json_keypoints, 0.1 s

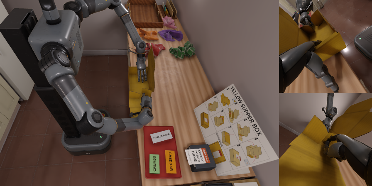R 515 -134 817, 10 47 -88, 18 86 48, 0, tips 35 77 95, 29 109 120, 6 40 65, -13 38 60. L 501 156 829, 3 13 -99, -7 99 13, 96, tips 19 29 115, 33 -140 100, 6 -149 105, -21 -138 104. Base. Camera 368 -780 1743, 10 62 -78, 99 -8 6
{"right": {"points": [502.5, -190.3, 922.0, 513.3, -143.0, 811.8, 516.8, -125.8, 821.4], "thumb": [35.4, 76.9, 94.6], "index": [29.5, 109.3, 120.4], "middle": [5.6, 40.1, 64.5], "ring": [-13.0, 37.6, 59.7]}, "left": {"points": [498.0, 140.7, 947.4, 497.2, 213.9, 836.1, 505.1, 99.1, 821.0], "thumb": [19.2, 28.6, 114.8], "index": [32.9, -140.0, 100.3], "middle": [5.6, -149.1, 105.0], "ring": [-21.1, -137.7, 103.8]}, "base": [0.0, 0.0, 0.000]}

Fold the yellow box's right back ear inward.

{"right": {"points": [506.0, -180.0, 919.9, 517.4, -132.9, 809.7, 521.2, -115.7, 819.2], "thumb": [35.9, 77.3, 94.9], "index": [29.4, 110.1, 120.7], "middle": [5.6, 39.8, 64.7], "ring": [-13.5, 38.0, 59.9]}, "left": {"points": [498.0, 139.0, 940.2, 495.6, 216.2, 831.6, 503.6, 102.1, 812.2], "thumb": [19.2, 30.4, 113.9], "index": [32.9, -139.8, 100.6], "middle": [5.6, -143.7, 110.4], "ring": [-20.9, -137.7, 103.8]}}
